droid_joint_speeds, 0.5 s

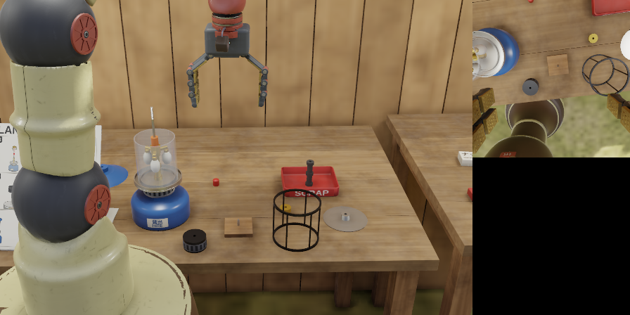R joints 22 8 24 92 1 56 -20, 547 -200 332, 0 1 -100, -4 -100 -1, 132. Torso joints 247. Base. Camera -600 -268 825, 88 4 -48, 4 -100 -1

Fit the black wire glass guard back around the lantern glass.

[0.36, 0.19, 0.07, -0.09, 0.00, -0.17, -0.36, 0.00, 0.000, 0.000, 0.000, 0.000]
